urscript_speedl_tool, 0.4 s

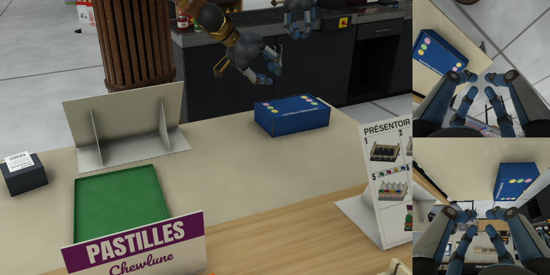R 190 425 1176, 67 71 21, 27 -50 82, 35, tips 0 -27 179, 28 0 179, 0 27 178, -28 0 179. L 395 416 1635, 13 99 -7, -31 10 95, 29, tips 0 25 179, 25 0 179, 0 -24 179, -24 0 179. Base. Camera 735, -2 49 87, 100 5 0

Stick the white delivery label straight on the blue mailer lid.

speedl(in_tool([0.000, 0.000, -0.001, 0.00, 0.00, 0.00]), a=5) # right
rq_move(209) # right
set_thumb([0.000, 0.000, 0.000]) # right
set_index([0.000, 0.000, 0.000]) # right
set_middle([0.000, 0.000, 0.000]) # right
set_ring([0.000, 0.000, 0.000]) # right
speedl(in_tool([0.001, 0.000, 0.000, 0.00, 0.00, 0.00]), a=5) # left
rq_move(216) # left
set_thumb([0.000, 0.000, 0.000]) # left
set_index([0.000, 0.000, 0.000]) # left
set_middle([0.000, 0.000, 0.000]) # left
set_ring([0.000, 0.000, 0.000]) # left
set_base([-0.007, -0.003, -0.223])
